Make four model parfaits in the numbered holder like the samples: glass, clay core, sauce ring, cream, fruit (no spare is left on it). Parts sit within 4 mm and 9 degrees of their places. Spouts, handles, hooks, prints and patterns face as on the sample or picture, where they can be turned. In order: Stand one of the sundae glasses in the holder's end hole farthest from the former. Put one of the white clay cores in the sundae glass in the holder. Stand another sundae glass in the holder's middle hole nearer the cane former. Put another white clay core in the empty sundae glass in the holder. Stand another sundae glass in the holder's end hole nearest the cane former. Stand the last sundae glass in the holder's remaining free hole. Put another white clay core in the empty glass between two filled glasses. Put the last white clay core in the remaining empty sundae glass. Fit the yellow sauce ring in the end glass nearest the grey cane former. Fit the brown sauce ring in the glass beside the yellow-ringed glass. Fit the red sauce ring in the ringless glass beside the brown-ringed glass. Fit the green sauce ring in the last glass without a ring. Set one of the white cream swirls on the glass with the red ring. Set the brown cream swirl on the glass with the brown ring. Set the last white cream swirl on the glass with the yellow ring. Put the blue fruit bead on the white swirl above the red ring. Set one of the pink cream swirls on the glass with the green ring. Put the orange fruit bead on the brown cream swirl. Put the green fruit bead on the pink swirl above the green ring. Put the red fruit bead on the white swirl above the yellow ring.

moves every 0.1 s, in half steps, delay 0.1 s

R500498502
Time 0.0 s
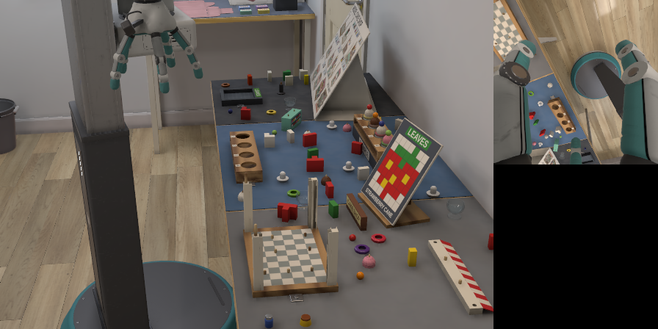C525 R450607584500600500466500594158t500410647i585472647m553573647r447573647l415472647e436489669

R513506503500496500500t500504500i496501500m498497500r502497500l504501500
R532518507500490500500t500507500i493502500m496494500r504494500l507502500
R547528510500482500500t500510500i491503500m494492500r506492500l509503500
R556534513500476500500t500510500i490503500m494491500r506491500l510503500
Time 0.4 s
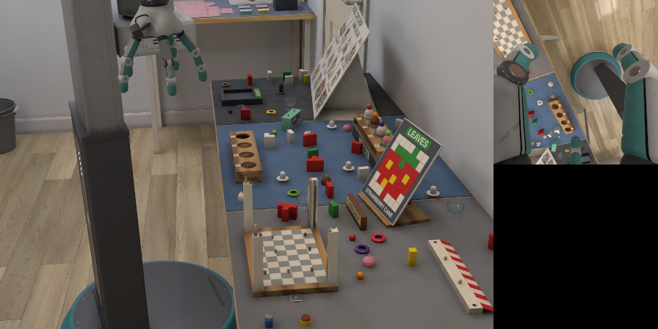C525 R458611585500600500457500590147t500419647i577475647m548566647r452566647l423475647e438490667

R558536514500474500500t500509500i490503500m494491500r506491500l510503500
R558536514500472500500t500506500i490504500m494491500r506491500l510504500
R556536515500472500500t500505500i490504500m493491500r507491500l510504500
R556536513500472498500t500505500i490504500m493491500r507491500l510504500
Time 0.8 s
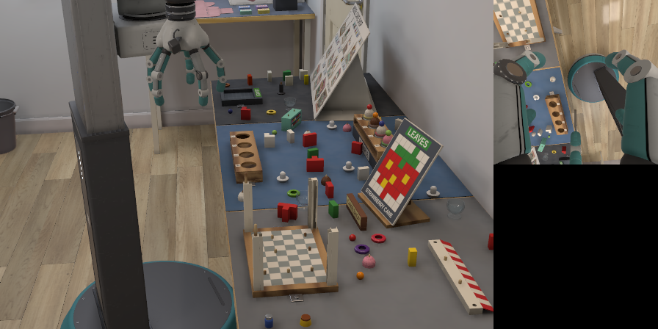C525 R468618588499600500442499581126t500427647i567478647m541556647r459556647l433478647e443492663

R554536513500470498500t500507500i490503500m493491500r507491500l510503500
R552534514500470498500t500508500i489503500m493491500r507491500l511503500
R550532516500472500500t500508500i489503500m493491500r507491500l511503500
R550532516500472500500t500508500i489503500m493491500r507491500l511503500
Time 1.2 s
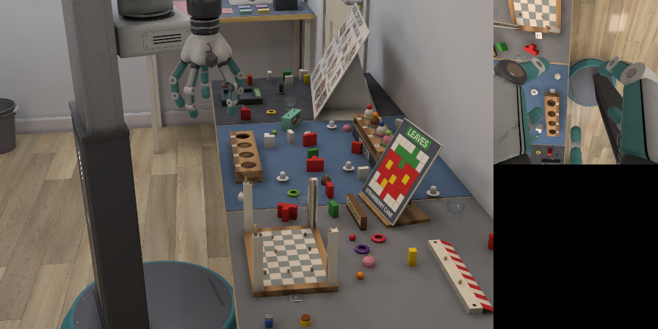C525 R481627591499600500424499565100t500437647i553483647m532545647r468545647l447483647e449495659

R548532516500470498500t500509500i489504500m493490500r507491500l511504500
R548532514500470498500t500509500i489504500m493490500r507490500l511504500
R548530514500472500500t500509500i489504500m493490500r507490500l511504500
R550530514500472500500t500509500i488504500m493490500r507490500l512504500
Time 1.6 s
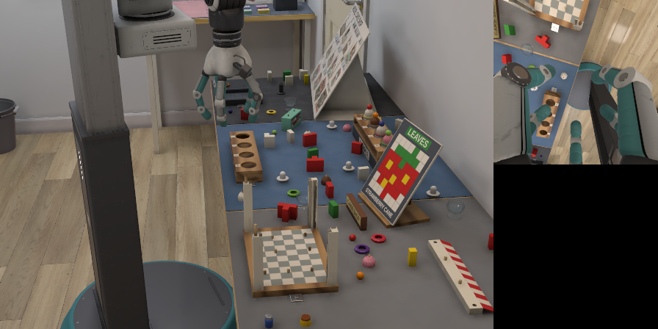C525 R491633593499600500413499549078t500446647i542486647m525535647r475535647l458486647e455498655

R550532514500472498500t500510500i489503500m497495500r503495500l511503500
R548532512500470498500t500511500i494502500m496495500r503495500l506502500
R549532510500470498500t500512499i496501499r502497499l504501499
R551532510500472500500t500512500
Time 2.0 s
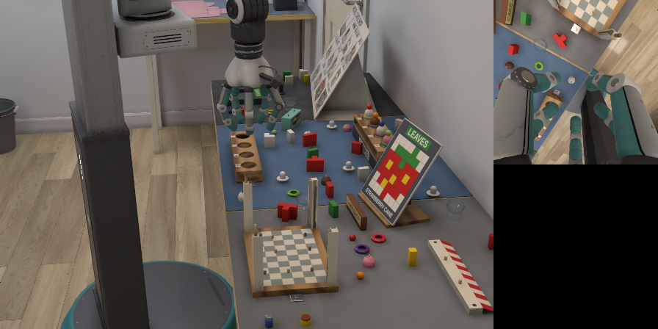C525 R501640596500600500404500528058t500459647i533489647m520528647r479528647l467489647e462503652

R553534509500472500500t500504499i493502498m496494498r505494498l507502498
R553534509500472498500t500508496i485505494m491487493r510487494l515505494
R555534507500472498500t500502500i500500501m501500500r500500501l500500501
R556534504500472498500t500504499i498501499m499498499r501499499l502501499
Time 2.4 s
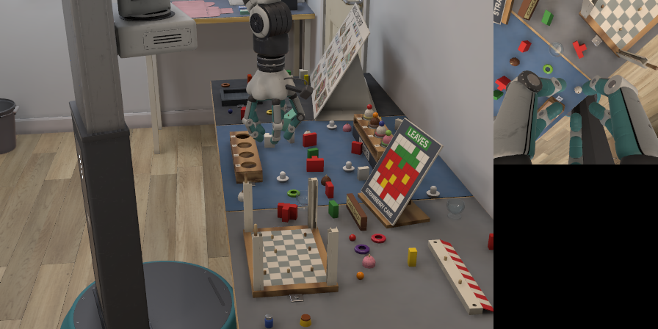C525 R513648597500600500400500507038t500468644i523492644m514520643r486520644l477492644e470509649

R556536504500472500500t500507498i496502498m497496498r502496498l504502498
R554534505500474500500t500499501i505498501m503504501r497504501l495498501
R548530504500478498500m504506502
R539524502500482498500i508497503r495507503l492497503
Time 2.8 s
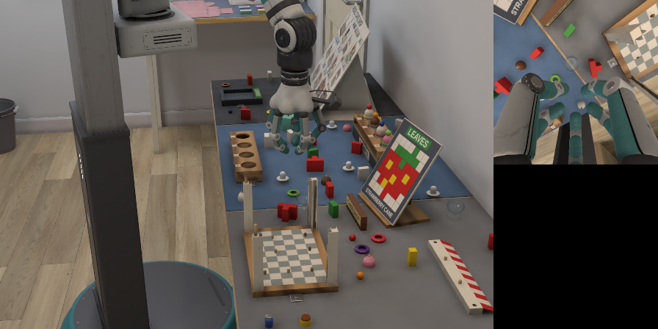C525 R525656598499600500401499488043t500469646i527491645m517523645r483523645l473491645e479517646

R523514501500490498500
R509504502
R500498502
hold
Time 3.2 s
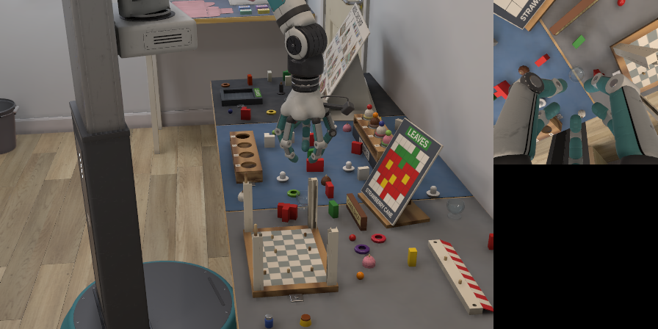C525 R529658598500600500401500484050t500467647i531490646m520527646r481527646l469490646e481519646

hold
hold
hold
R497496503
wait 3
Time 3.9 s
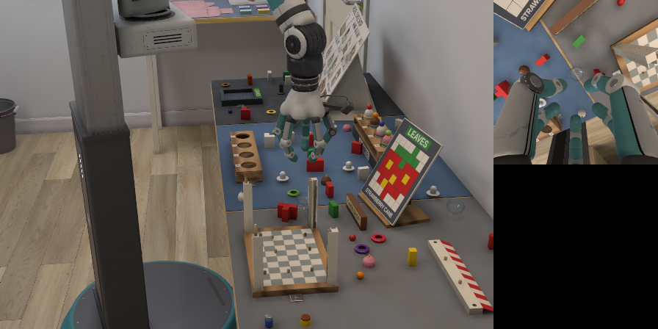C525 R528658598500600500401500484050t500467647i531490646m520527646r481527646l469490646e481519646

R498504500
R498516500e500518500
R498534500e500536500
R497546503e502546500
R498548502e504546499
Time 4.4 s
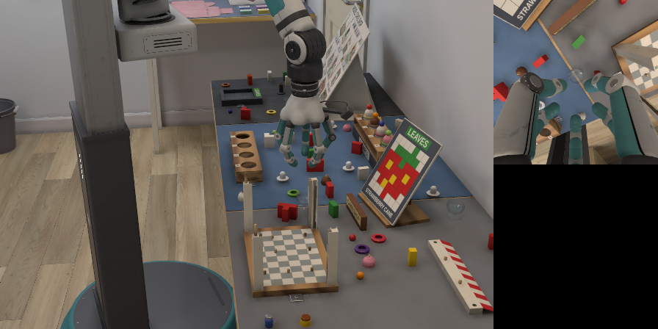C525 R528663598500600500401500484050t500467647i531490646m520527646r481527646l469490646e481525645

R498544502e502544500
R498536502e498540502
R498522502e495530505
hold
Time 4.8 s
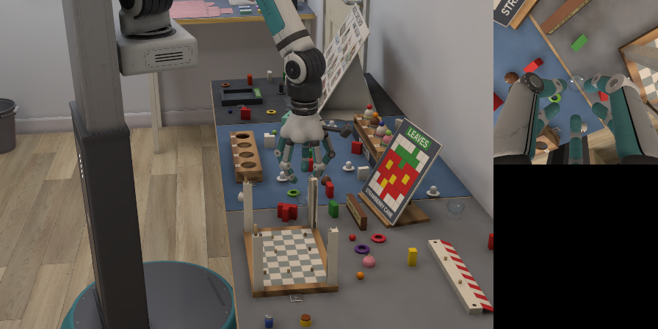C525 R528673598500600500401500484050t500467647i531490646m520527646r481527646l469490646e481534646

R498498500
R498498500
hold
hold
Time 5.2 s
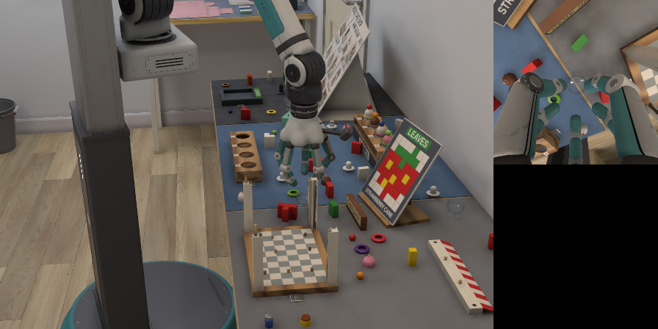C525 R528673598500600500401500484050t500467647i531490646m520527646r481527646l469490646e481534646

R500516498498498500500
R501532496
R502540498
R500538500
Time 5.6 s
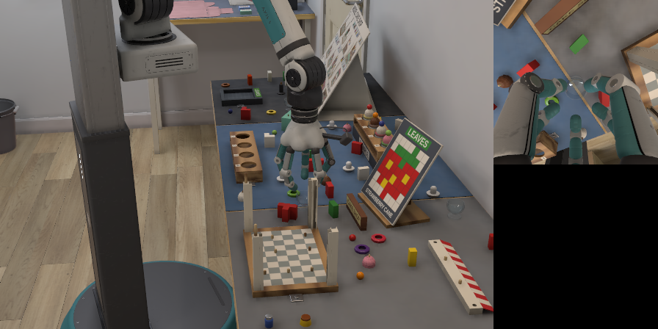C525 R529678597500600500401500483050t500467647i531490646m520527646r481527646l469490646e483538644

R498528502
R498516500
hold
R498500500
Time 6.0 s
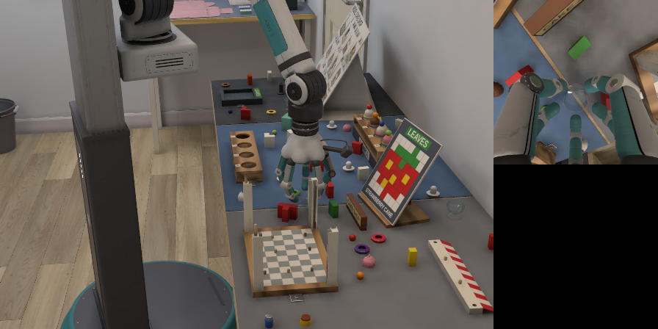C525 R529684597500600500401500483050t500467647i531490646m520527646r481527646l469490646e484541642

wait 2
Rt500503500i497501500m498498500r502498500l503501500
Rt500505500i496502500m498497500r503497500l504502500
Rm498497500r503496500
Rt500505500i496502500m498497500r503496500l504502500
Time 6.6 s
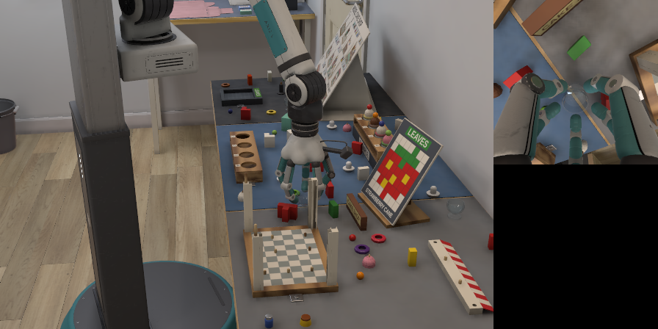C525 R529683597500600500401500483045t500470647i528491646m518525646r482525646l472491646e484541642

Rt500505500i496501500m498497500r502496500l504501500
Rt500505500i496501500m498497500r502496500l504501500
Rt500505500i496501500m497497500r503496500l505501500
Rt500500499i500499500m497497500r500501500l500499500
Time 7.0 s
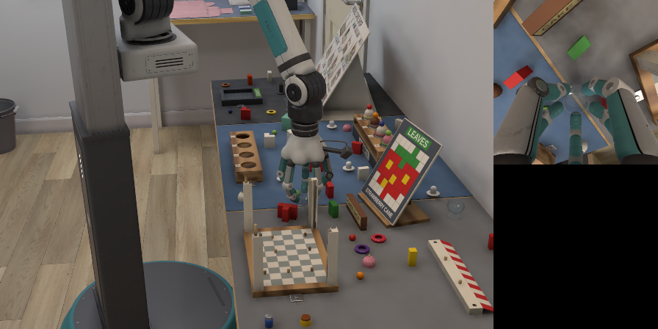C525 R529683597500600500401500483036t500475647i525492647m516522647r485521647l475492647e484541642

Rt500503498i496501498m498498498r502497498l503501498
Rt500506497i492502496m496494497r505493496l508503496
Rt500509497i489504495m495492496r507490495l512504495
Rt500508497m495492496
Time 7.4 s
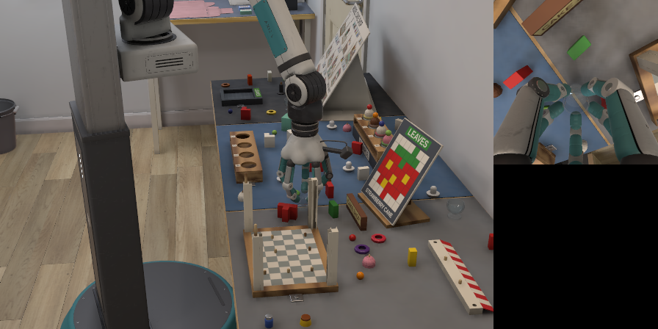C525 R529683597500600500401500483035t500476646i524492646m515521646r485521646l476493646e484541642

Rm494492496l510503496
hold
hold
R498476502
R497452505
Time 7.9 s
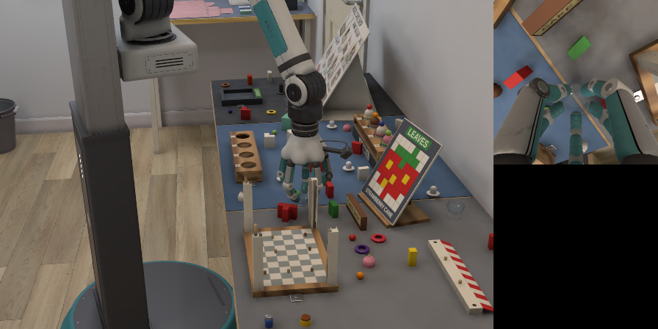C525 R529682597500600500401500483035t500476646i524492646m515521646r485521646l476493646e484540643

R484438522
R468440544
R452458563
R443482578
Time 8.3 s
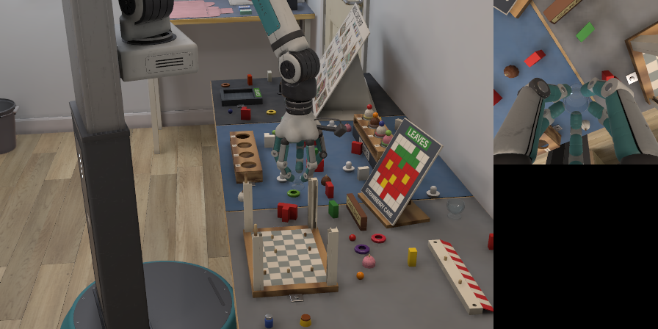C525 R523670605500600499401500483035t500476646i524492646m515521646r485521646l476493646e478528650

R438494583r505490496
R438496585
R436494585
R438494585
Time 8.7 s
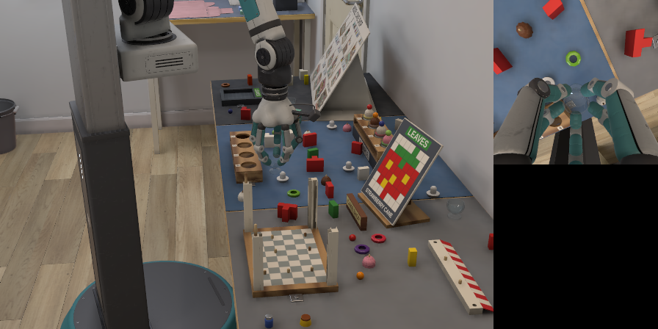C525 R510670623500600499401500483035t500476646i524492646m515521646r485521647l476492646e472519658

R440494582
R443496578
R454496561
R466496544
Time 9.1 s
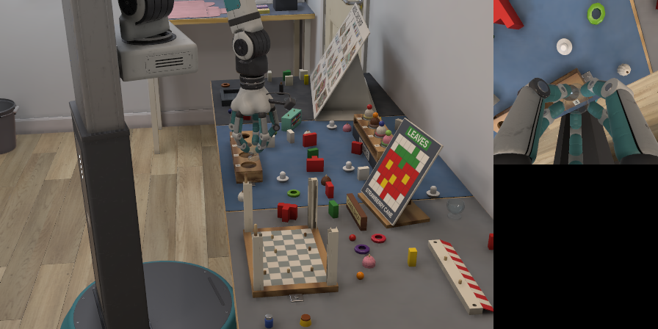C525 R497669640500600499401500483035t500476646i524492646m515521646r485521647l476492646e466513666

R483498524i491504496m495491496r506490495l510504495
hold
hold
hold
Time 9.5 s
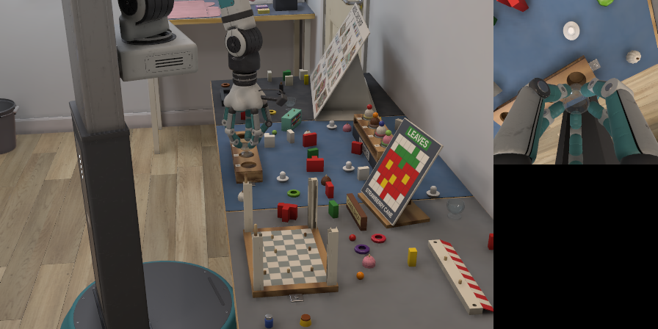C525 R496669642500600499401500483034t500476646i524493646m515521646r485521647l476493646e466512667

hold
hold
hold
R500500500
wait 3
R502518498
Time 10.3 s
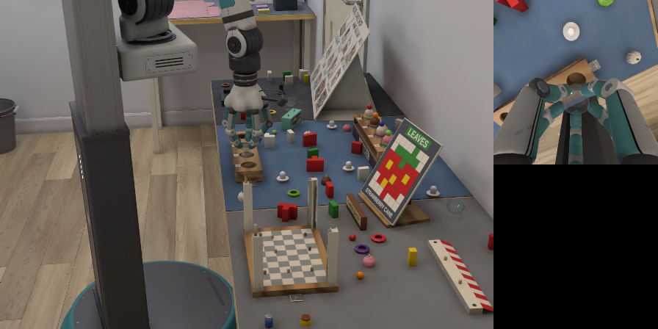C525 R496669642500600500401500483034t500476646i524493646m515521646r485521647l476493646e466512667

R505538495
R503548497
R502546500
R500534500
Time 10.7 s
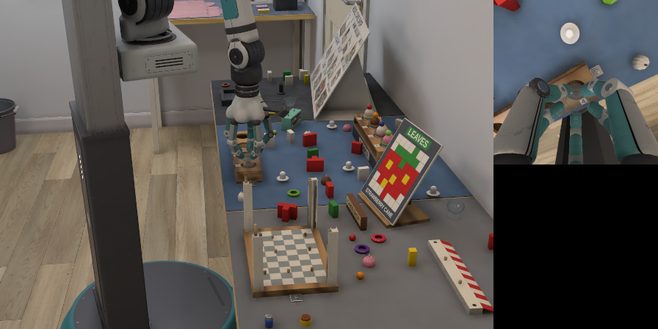C525 R497679641500600500401500483034t500476646i524493646m515521646r485521647l476493646e473518661

R498520500
R498514500
R498510500
hold
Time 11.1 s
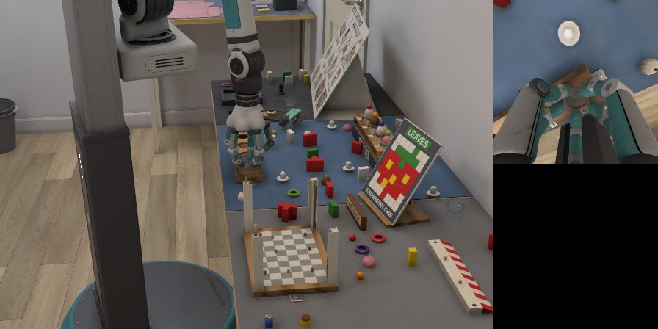C525 R497682641500600500401500483034t500476646i524493646m515521646r485521647l476493646e476521659

R498500500
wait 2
Rt500504499i495502499m497495498r503495498l505502498
R500498500t500500499i499500500m500499500r500499500l501500500
Rt500499500i501500500m500501500r500501500l499500500
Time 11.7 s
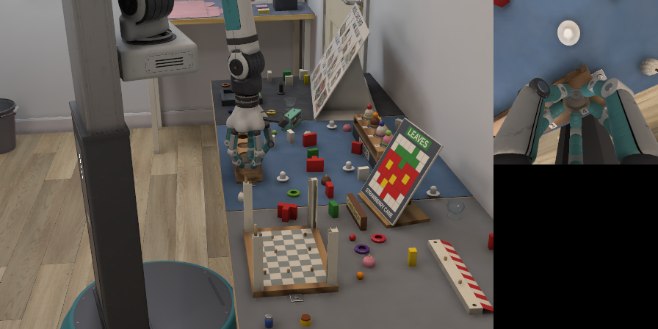C525 R497682641500600500401500483035t500476647i524492647m516521646r485521647l476492646e476521659

Rm500501500r499501500
Rt500499500m501501500l499500500
Ri501500500r499501500
Rt500495500i505498500m503504500r497504500l495498500
Rt500493500i507498500m504505500r495506500l492497500
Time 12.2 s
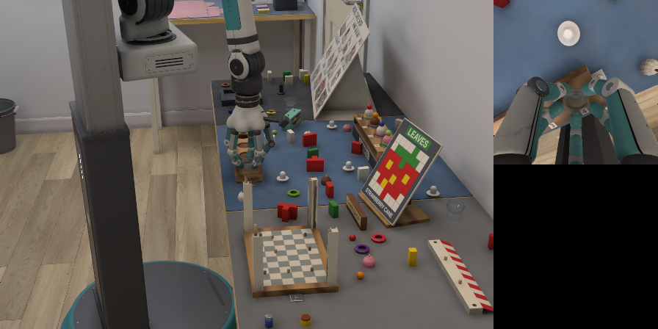C525 R497682641500600500401500483039t500474647i526492647m517523647r484523647l475492647e476521659

Ri505498500l494498500
Rm501502500r498502500l497499500
R498496502t500503500i498500500m498498500r502498500l502501500
R498476502t500505500i495501500m496495500r504494500l506502500
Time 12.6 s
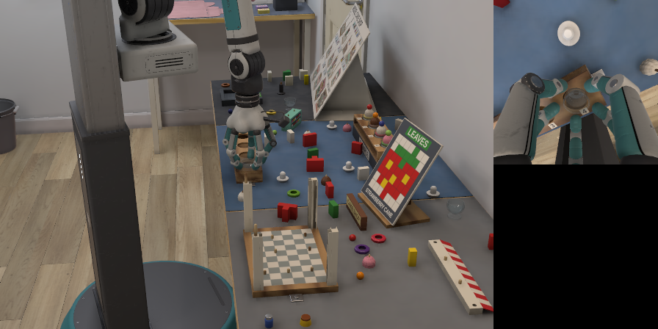C525 R497682641500600500401500483051t500467647i531490647m520527647r480527647l469490647e476521659

R504456499500502500500t500505500m494492500r506492500l509503500
R525452491500510500500t500505500i495502500m497496500r503495500l505502500
R549464481500520500500t500505500i495502500m497495500r503495500l505502500
R572488473500528500500i495502500m498497500l503501500
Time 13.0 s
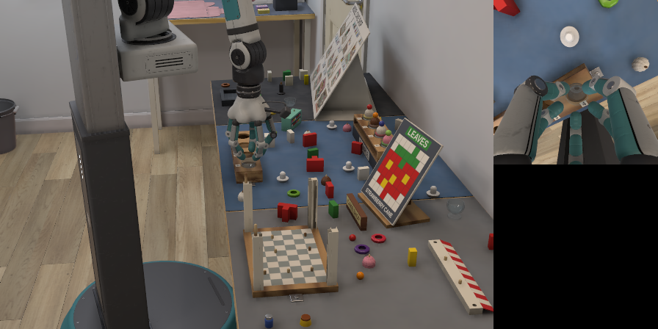C525 R501674640500600499401500488036t500474647i526491647m515521647r485521647l476492647e472517664

R579508469500532500500t500502499i496501498m497496498r503496498l505501498
R568514473500526500500t500506497i492503496m494492496r506492496l510503496
R549512481500518500500t500501500i499500500m500499500r501500500l501500500
R525506491r499502501l498499501
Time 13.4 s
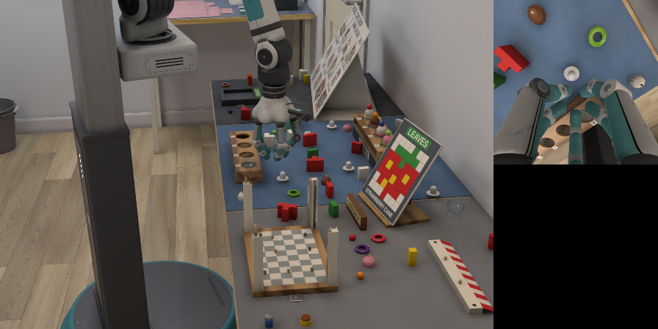C525 R517675634499600500400499509022t500480645i519494644m511515645r489514645l483494645e479522661

R507500496500504498500
Ri501500501m501502501
hold
hold
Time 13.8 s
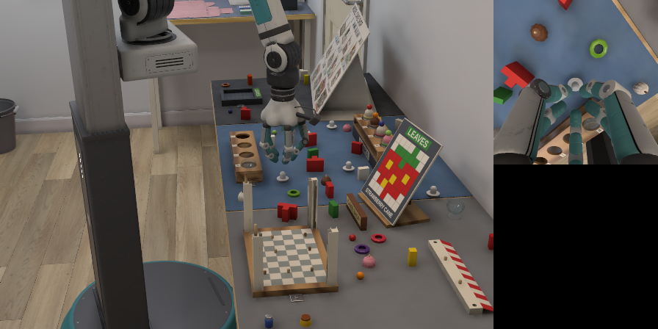C525 R518676633500600500401500511029t500478646i521493647m513518647r487518646l479493646e480523661

hold
R498518502
R499538504
R499548504
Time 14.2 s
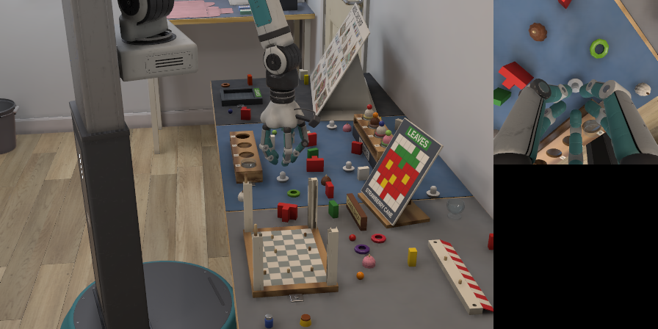C525 R518681633500600500401500511029t500478647i521493647m513518647r487518646l479493646e482525659

R498544500
R498532500
R498518500
hold
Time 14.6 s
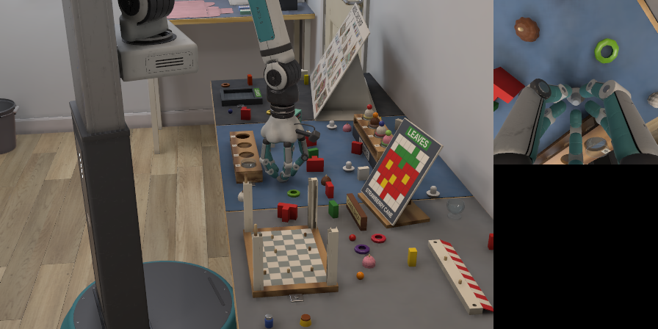C525 R518687633500600500401500511029t500478647i521493647m513518647r487518646l479493646e486530656

R498500500
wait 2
Rt500503500i497501500m498497500r502498500l503501500
Rt500505500i495502500m497496500r503496500l504502500
Rt500505500m497496500
Rt500505500i495502500m497496500r503496500l504502500
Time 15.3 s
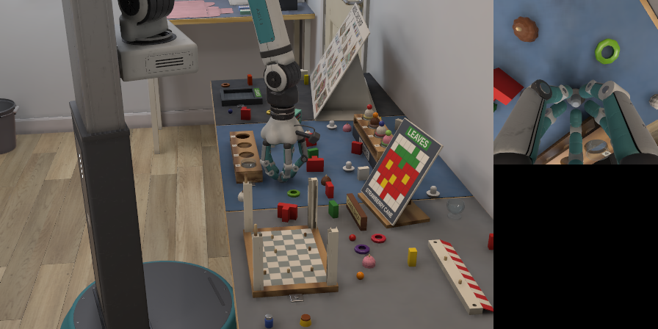C525 R518687633500600500401500511022t500482647i518494647m511515647r489516647l481494646e486531656

Rt500505500i495502500m497496500r503496500l504501500
Rt500505500i495501500m497496500r503496500l505501500
Rt500505500i494502500m497495500r503496500l505501500
Rt500501500i494502500m499499500r503496500l505501500
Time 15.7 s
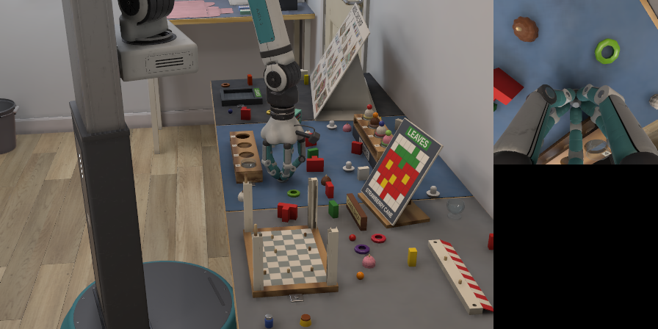C525 R518687633500600500401500511013t500486647i514496647m509512647r491512647l485495647e486531656

Rt500500499i499500499r500499499l505502500
Rt500504497i494502496m496494496r503495496l504502497
Rt500508496i490503493m493490494r506492494l508503494
Rt500506497i491503495m495492495r505494496l506502495
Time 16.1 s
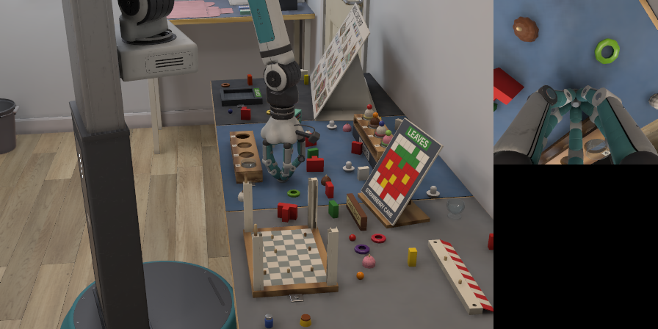C525 R518687633500600500401500511012t500487646i513496647m508511647r492511647l487496647e486531656

Rt500505498
Ri492502496
hold
Rr504494497
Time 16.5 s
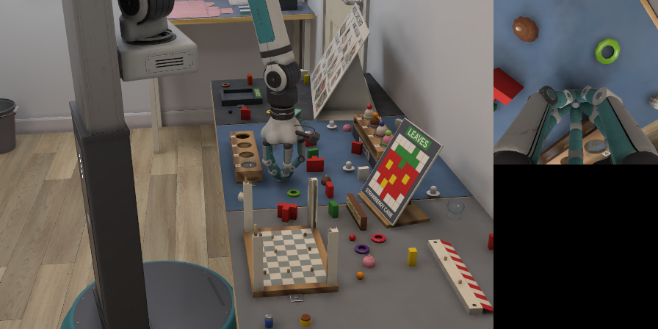C525 R518687633500600500401500511011t500487647i512496647m508511647r492511647l487496646e486531656

hold
R498486500
R498464500
R487442505
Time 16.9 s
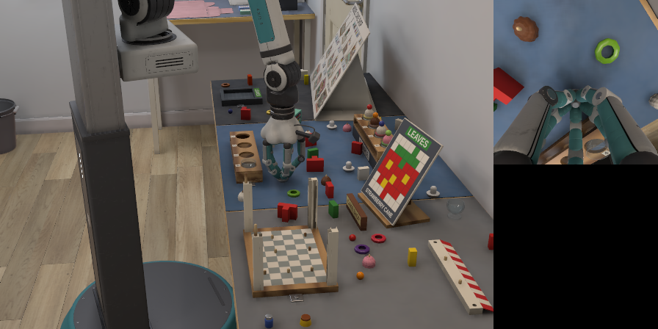C525 R518686633500600500401500511011t500487647i512496647m508511647r492511647l487496646e484528658

R464430514
R439436523
R418456530
R416472530t500507497i491503495r505493496l508502496
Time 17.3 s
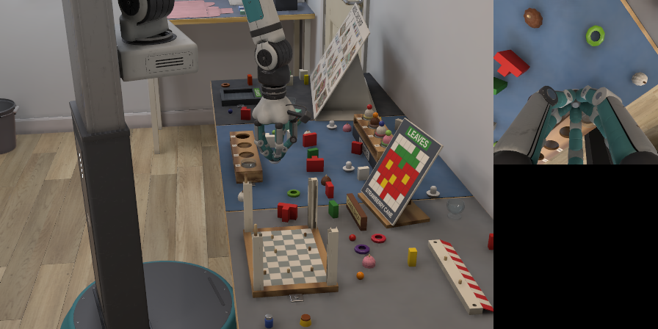C525 R507672638500600499401500511011t500487647i512496647m508511647r492511647l487496646e472517664

R432482525m495492495r506493495
R458488515
R483496506
hold
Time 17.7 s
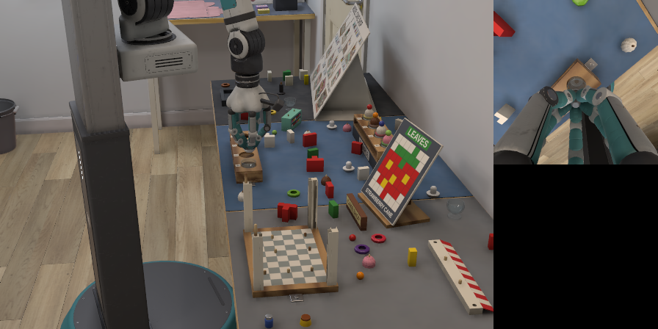C525 R497669641500600499401501511010t500487647i512496647m508511647r492511647l487496646e466513667

R500500500
hold
R500510500
R500534500
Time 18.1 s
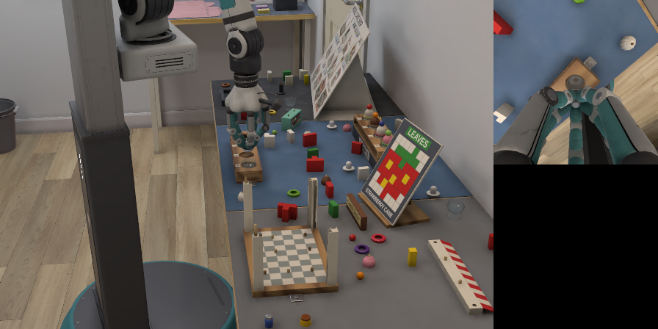C525 R497670641500600500401500511010t500487647i512496647m508511647r492511647l487496646e467513666

R500544500
R500538500
R500526500500498500500
R500518500
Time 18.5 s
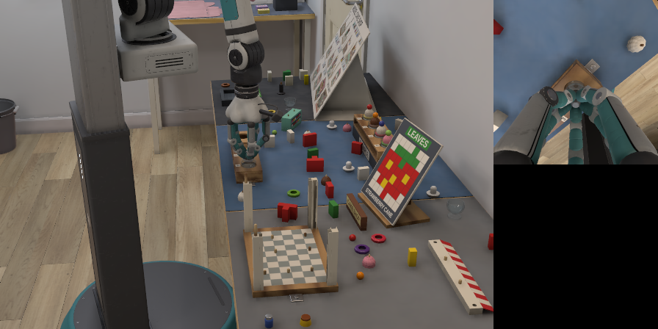C525 R497678641500600500401500511010t500487647i512496647m508511647r492511647l487496646e473519661

R500510500
hold
hold
R498498502t500505497i492503495m496494496r504494496l507501496
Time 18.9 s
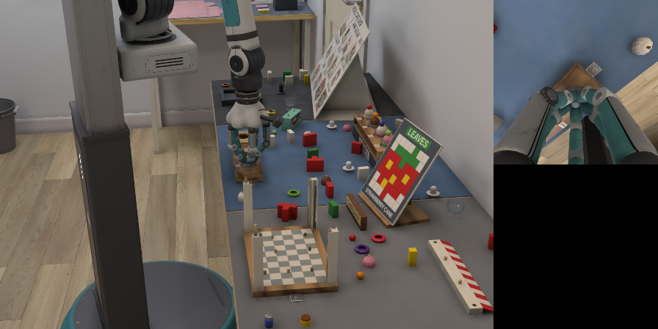C525 R497680641500600500401500510010t500487647i512496647m508511647r492511647l487496646e474520660

Rt500502499i497501499m498498499r501498499l502501499
R498496500t500499500i501500500m500501500r500501500l499500500
hold
Rt500499500i501500500m501500500r500501500l499500500
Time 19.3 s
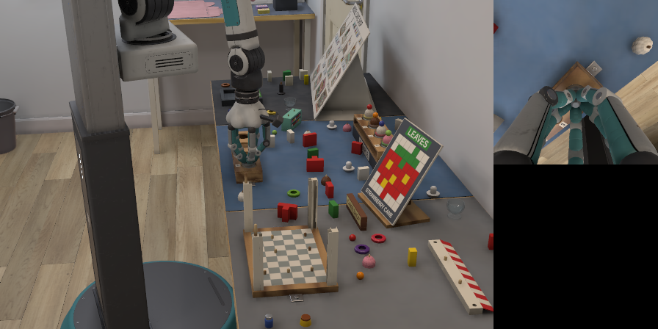C525 R497679641500600500401500510013t500486647i513496648m508512648r492512647l486495647e474519660

Rt500499500i501499500m501501500r499501500
Rt500497500i503499500m502502500r498502500l497499500
Rt500492499i506498499m504506499r496506499l494498499
R500500500t500489499i507498499m506508498r495507499l492497499
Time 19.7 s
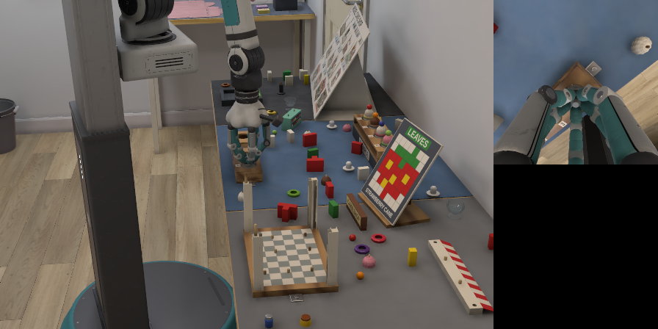C525 R497679641500600500401500510016t500485647i515495647m509513647r491513647l485495647e474519660

R500496500t500496500i500500499m502503500r499501500l499500500
R500476502t500499500i502499500m501502500r499501500l499499500
R500454510t500499501i504499501m501502501r498502501l497499501
R509448541500494500500t500494500i508497500m503505500r495506500l493498500
